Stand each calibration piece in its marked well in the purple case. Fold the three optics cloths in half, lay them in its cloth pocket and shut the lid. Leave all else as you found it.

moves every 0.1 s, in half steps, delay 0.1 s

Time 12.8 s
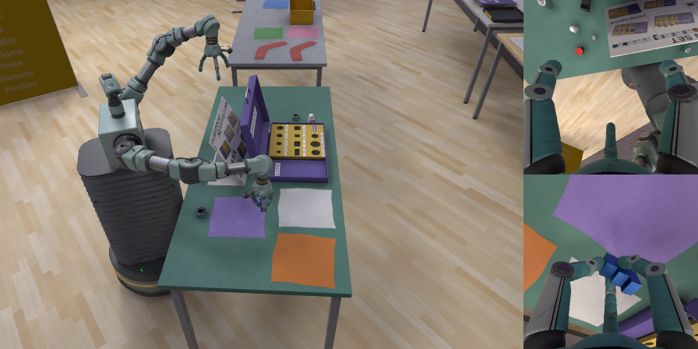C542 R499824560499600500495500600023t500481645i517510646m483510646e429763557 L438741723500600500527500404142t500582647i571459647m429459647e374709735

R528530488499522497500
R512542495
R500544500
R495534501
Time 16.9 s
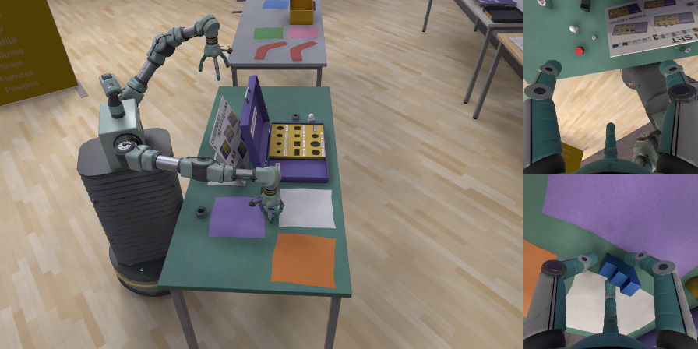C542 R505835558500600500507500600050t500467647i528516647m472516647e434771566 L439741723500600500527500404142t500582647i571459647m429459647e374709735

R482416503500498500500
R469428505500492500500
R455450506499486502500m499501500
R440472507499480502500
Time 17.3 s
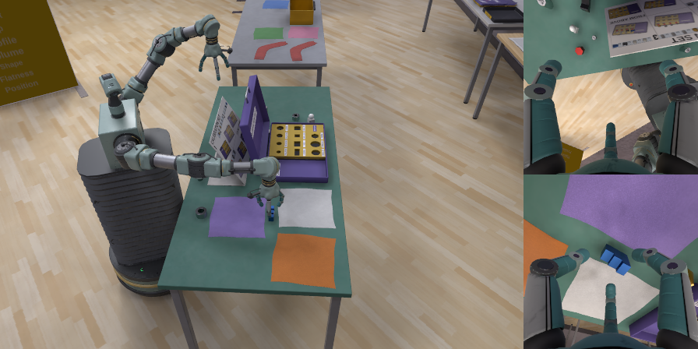C542 R502822559500600500504500600071t500457647i537522647m462522647e429761557 L438741724500600500527500404142t500582647i571459647m429459647e374709735

R425486509500474500500
R412498511500468500500
R403502515502464501500
R399502515502462501500
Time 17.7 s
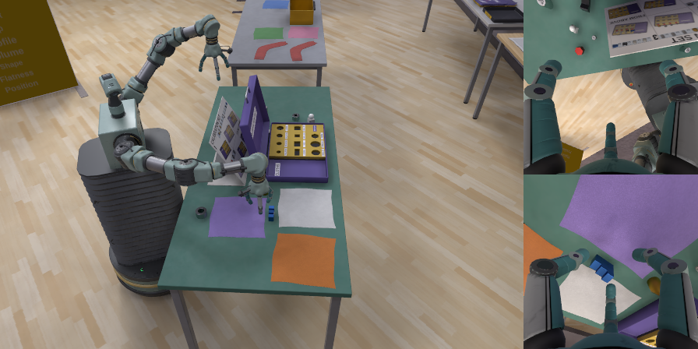C542 R488821560501600499487501599071t500457647i538522647m462522647e418759540 L438741723500600500527500404142t500582647i571459647m429459647e374709734

R397502514502462501500
R397504514500462500500
R397504514499464502500
R397502514501464503500
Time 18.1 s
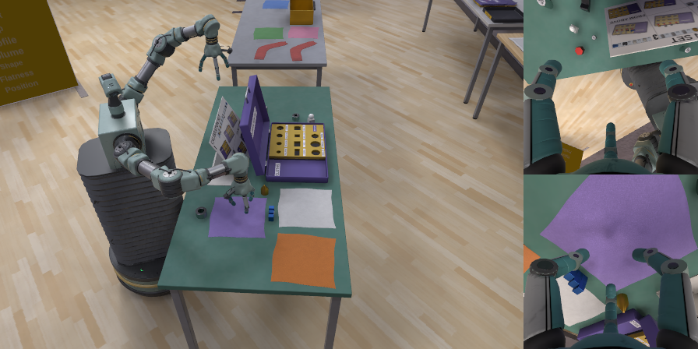C542 R470822562501600500464501593071t500457647i538522647m462522647e406760527 L438741723500600500527500404142t500582647i571459647m429459647e374709735

R397502514501464503500
R398504512501462503500
R398504512500462500500
R398504512500462500500
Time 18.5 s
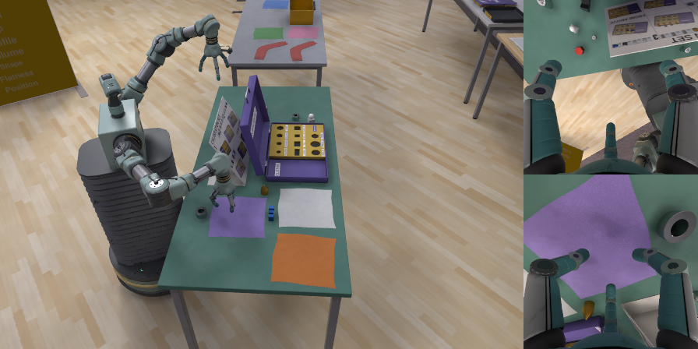C542 R451823564500600500443501582071t500457647i538522647m462522647e395764519 L438741723500600500527500404142t500582647i571459647m429459647e374709734

R399502515500462500500
R401502514501464503500
R412502511501468503500
R428502509501474503500
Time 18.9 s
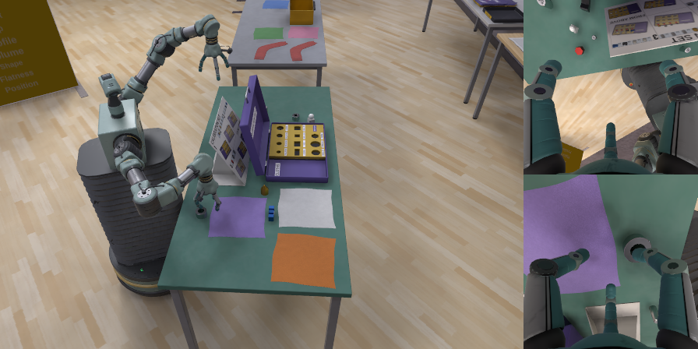C542 R433824567501600500425501566071t500457647i538522647m462522647e386769513 L438741723500600500527500404142t500582647i571459647m429459647e374710734

R445500507500480500500
R460500504500486500500
R477498503
hold
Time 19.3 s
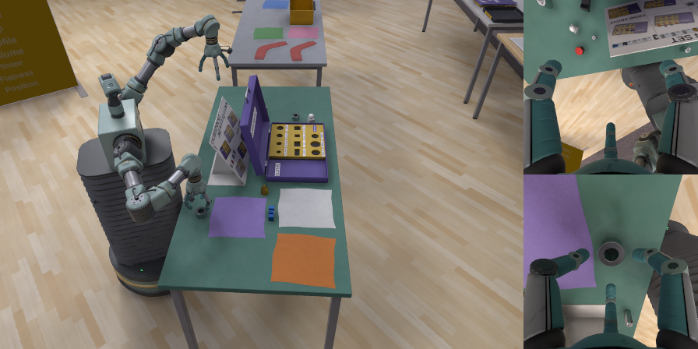C542 R423825568501600500417501556071t500457647i538522647m462522647e381771511 L438741723500600500527500404142t500582647i571459647m429459647e374710734

hold
hold
R499506502
R499518502
R502536501
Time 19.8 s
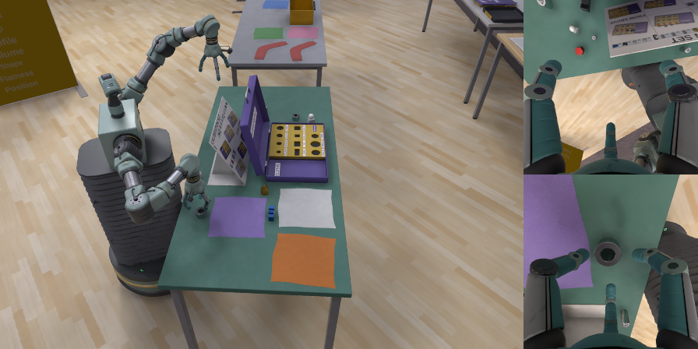C542 R423826568500600500417500556071t500457647i538522647m462522647e382772511 L438741723500600500527500404142t500582647i571459647m429459647e374710734

R503546499499500502500
R503546499
R503538499
R500528500
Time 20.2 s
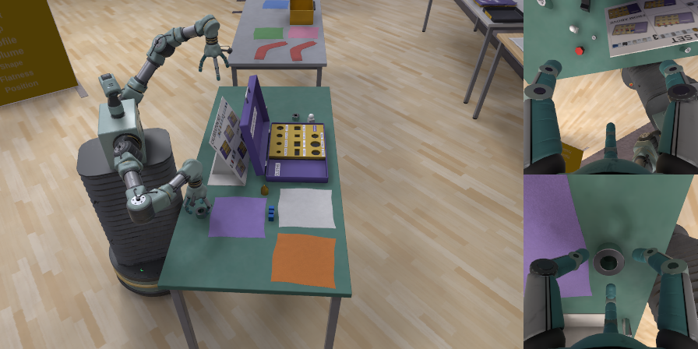C542 R424834568499600500417500556071t500457647i538522647m462522647e382773511 L438741723500600500527500404142t500582647i571459647m429459647e374710734

R500518500
R497508501
hold
hold
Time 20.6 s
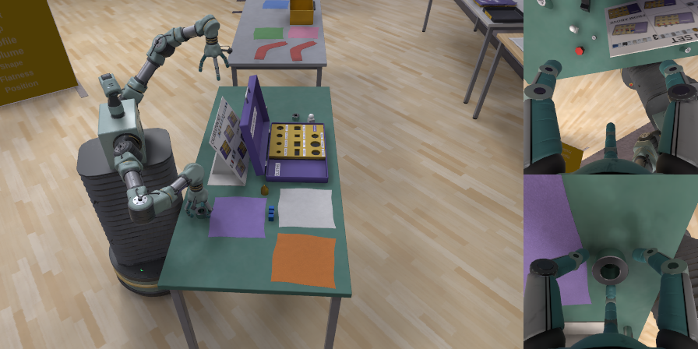C542 R424838568499600500417500556071t500457647i538522647m462522647e383773511 L438741723500600500527500404142t500582647i571459647m429459647e374710734

hold
Rt500505500i495497500m504497500
hold
Rt500505500m504497500
Rt500505500i495497500m505498500
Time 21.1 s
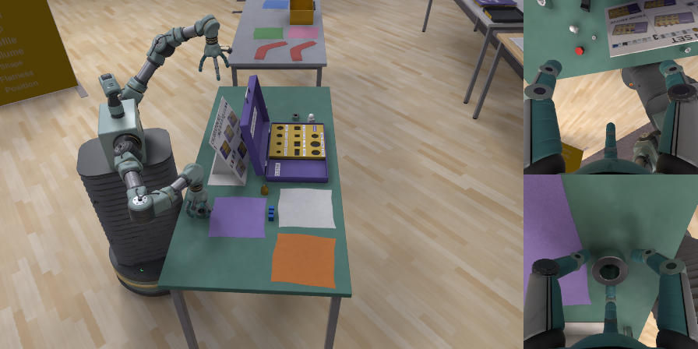C542 R424838568500600500417500556063t500461647i534520647m465520647e382773511 L438741723500600500527500404142t500582647i571459647m429459647e374710734

Rt500505500i495497500m505498500
Rt500506500i495497500m505497500
Rt500505500i495497500m504497500
Rt500501500i495497500m504497500
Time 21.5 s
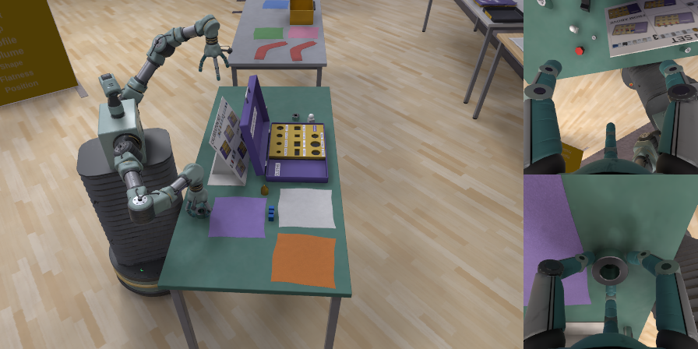C542 R424838567500600500417500556051t500466647i529517647m470517647e382773511 L438741723500600500527500404142t500582647i571459647m429459647e374710734

Ri499499500m505497500
Rt500505499i495497498m504498499
Rt500512497i487493495m512494496
Rt500519493i479488490m519489491
Rt500520493i477486489m522487490
Rt500519493m521487490
R497496501
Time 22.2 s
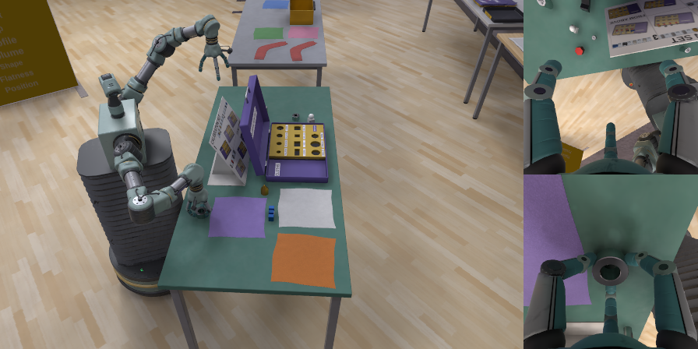C542 R424838567500600500417500556046t500468647i526515646m473515646e382773511 L438741723500600500527500404142t500582647i571459647m429459647e374710734

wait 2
R497476501
R501458503
R516440505
R534438509
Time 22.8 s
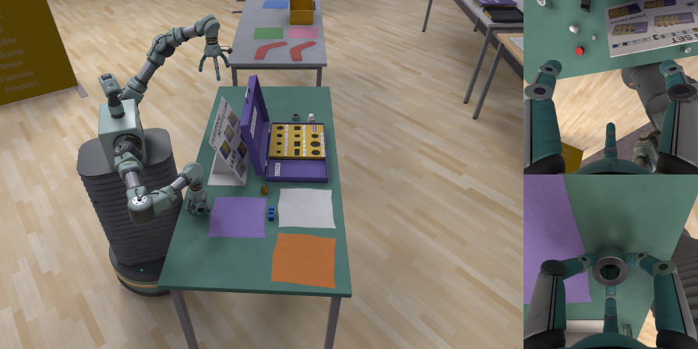C542 R425834567500600500417500556046t500468647i526516646m473515646e383772512 L438741723500600500527500404142t500582647i571459647m429459647e374710734

R562454513e551460528
R586476516500500500500e567454537
R599490517
R603494519
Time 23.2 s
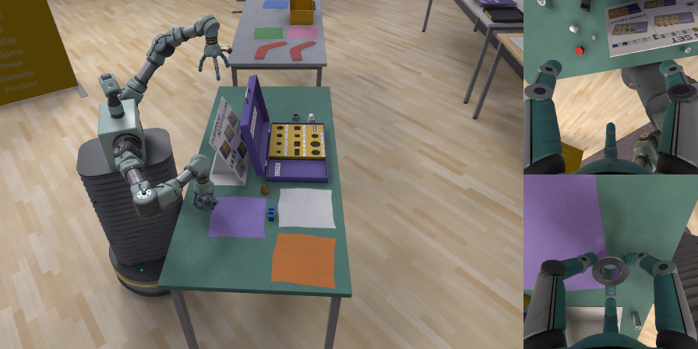C542 R437827569499600500417499556046t500468647i526516646m473515646e393765517 L438741723500600500527500404142t500582647i571459647m429459647e374709735

R602496520
R602494520
R601494518
R601494518
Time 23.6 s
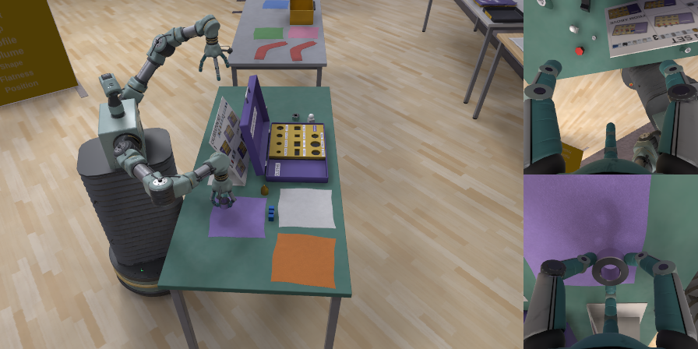C542 R457827573499600500417499556046t500468647i526516646m473515646e406761527 L439741723500600500527500404142t500582647i571459647m429459647e374709735

R603494519e568486570
R602494520e568488577
R602494520e567494583
R600494519e567500591
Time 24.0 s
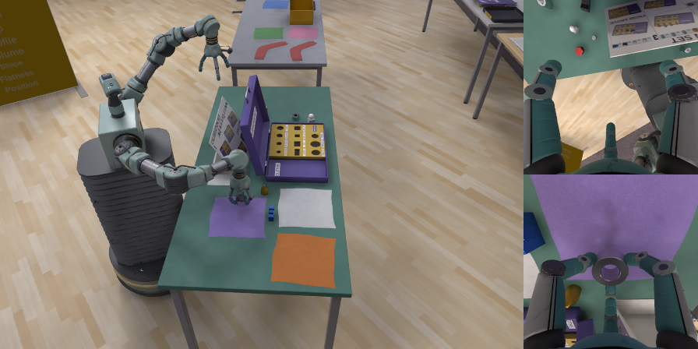C542 R476827576499600500417499556046t500468647i526516646m473515646e419759541 L439741723500600500527500404142t500582647i571459647m429459647e374709735

R600494519
R598494518
R586496516i479485490
R572498512
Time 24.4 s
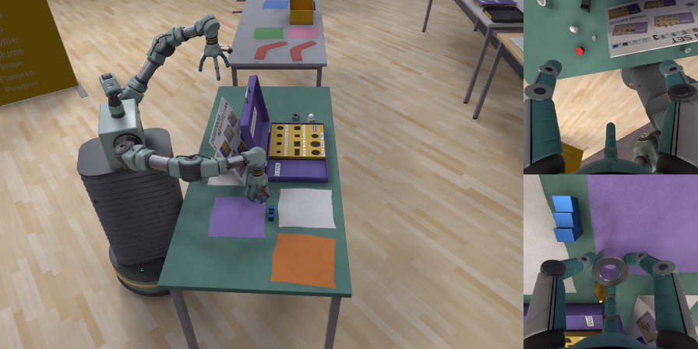C542 R495827579499600500417499556046t500468647i526516646m473515646e430760559 L439741723500600500527500404142t500582647i571459647m429459647e374709735

R559500509
R542514508
R524530507
R507538504
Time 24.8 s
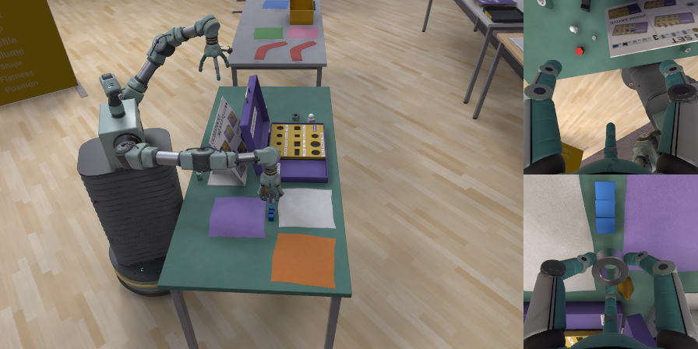C542 R506830581499600500417499556046t500468647i526515646m473515646e436767575 L439741723500600500527500404142t500582647i571459647m429459647e374709735

R499532502
R495516501
hold
hold
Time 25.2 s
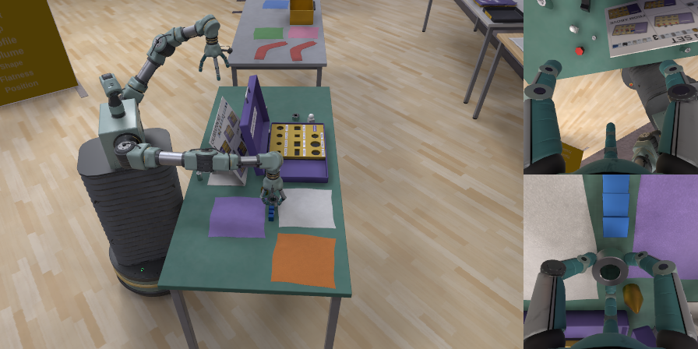C542 R508836581499600500417499556046t500468647i526515646m473515646e437771577 L439741723500600500527500404142t500582647i571459647m429459647e374709735

hold
R493494500
hold
R492498502
R492500502
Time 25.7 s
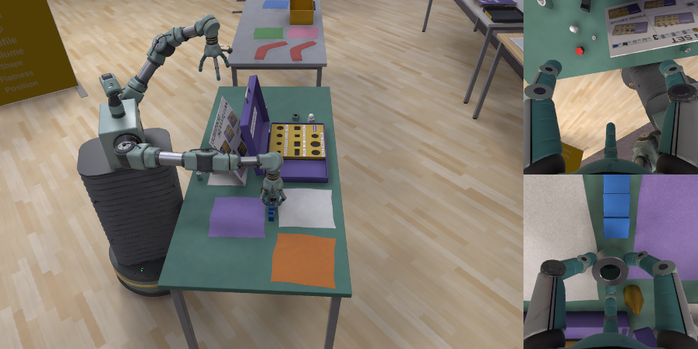C542 R508836581499600500417500556046t500468647i526515646m473515646e437771578 L439741723500600500527500404142t500582647i571459647m429459647e374709735

R492500502
R493500500
R492502502
R492502502
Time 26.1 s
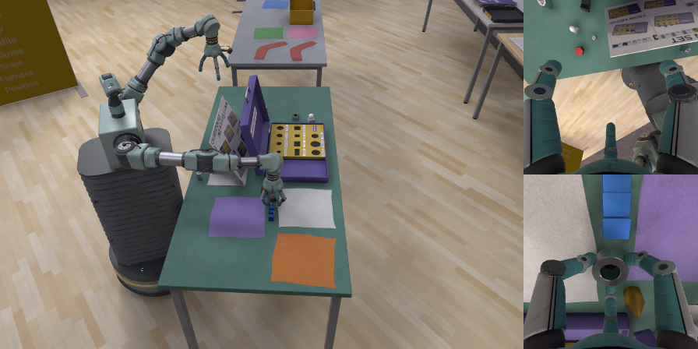C542 R508837581499600500417500556046t500468647i526515646m473515646e437772578 L439741723500600500527500404142t500582647i571459647m429459647e374709735

R492502502
R492504502
R492494502
hold
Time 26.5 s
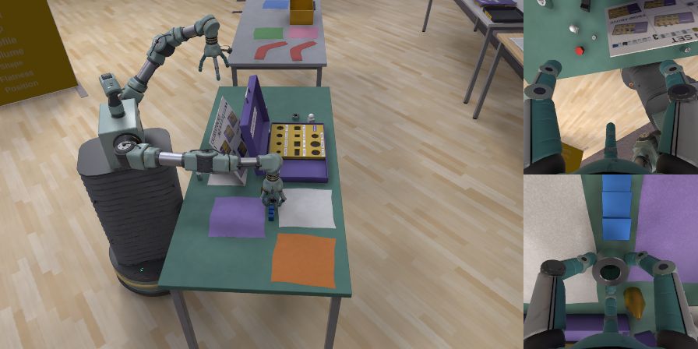C542 R508838581500600500417500556046t500468647i526515646m474515646e437772578 L438741723500600500527500404142t500582647i571459647m429459647e374709735

hold
R493494500
hold
hold
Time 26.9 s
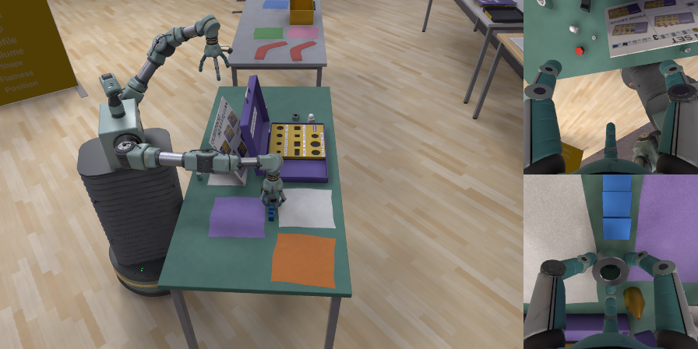C542 R508838581499600500417500556046t500468647i526515647m474515646e437772578 L438741723500600500527500404142t500582647i571459647m429459647e374709735

R493496500t500513496i485489494m515490494
Rt500504499i495497499m505497499
Rt500499500i501500500m499500500
Rt500498500i502501500m498501500
Rt500497500i503501500m497501500
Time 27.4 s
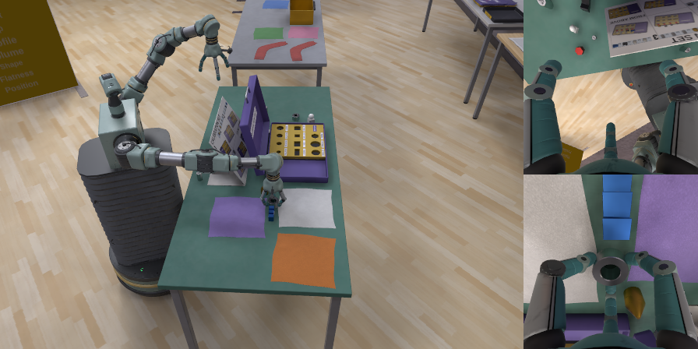C542 R508838581499600500417500556050t500466647i528516647m472517647e437772578 L438741723500600500527500404142t500582647i571459647m429459647e374709735

Rt500496500i504502500m497502500
Rt500493500i507504500m493504500
Rm495503500
hold
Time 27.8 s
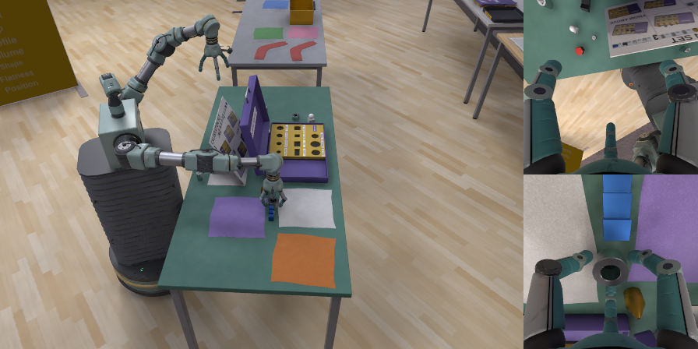C542 R508838581499600500417500556063t500460647i534520647m466520647e437772578 L438741723500600500527500404142t500582647i571459647m429459647e374709735

hold
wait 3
R492492502
R492466502
R492438502
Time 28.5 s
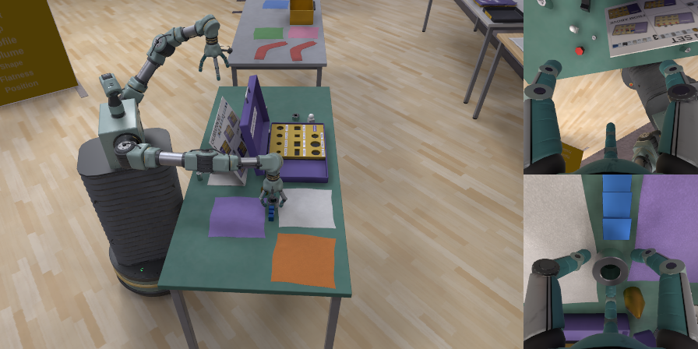C542 R508836581499600500417500556066t500459647i536521647m465520647e437771578 L439741723500600500527500404142t500582647i571459647m429459647e374709735

R493416500501500498500
R492418502
R492442502
R492472502
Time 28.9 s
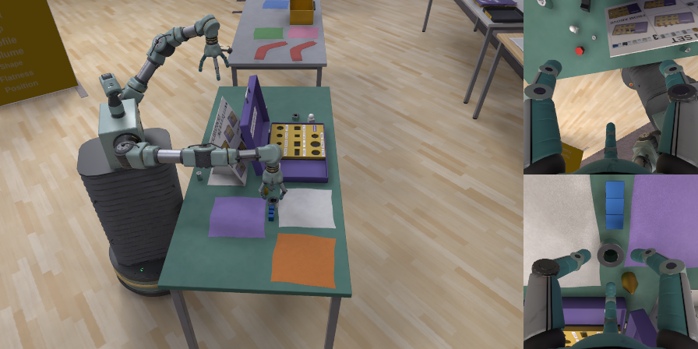C542 R508823581500600500417500556066t500459647i536521647m465520647e437763578 L438741723500600500527500404142t500582647i571459647m429459647e374709735

hold
hold
hold
hold
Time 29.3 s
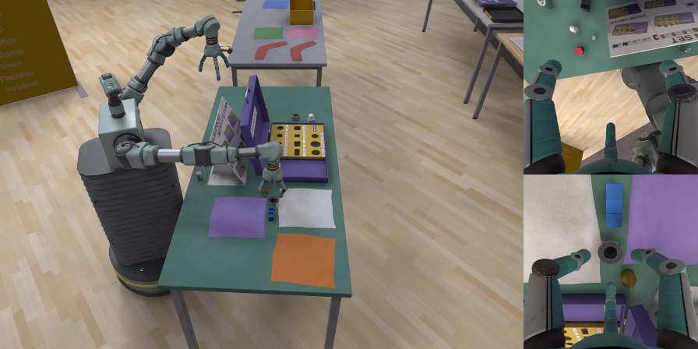C542 R508822581500600500417500556066t500459647i536521647m465520647e437763578 L438741723500600500527500404142t500582647i571459647m429459647e374709735

hold
R476496502t500509500i492496500m505497500
R459494503t500511500i490494500
R444492504t500506500i495497500
R440490507t500504500i496497500m505497500
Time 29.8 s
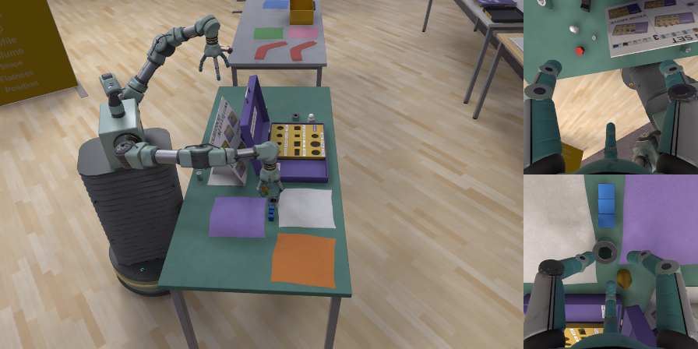C542 R502822582500600500417500556051t500468647i528516647m469518647e433759566 L438741723500600500527500404142t500582647i571459647m429459647e374709735

R426490508i498499499m501499499
R411488510t500507498i492495497m506496498
R401488511t500501500i499500500m503499500
R396488511
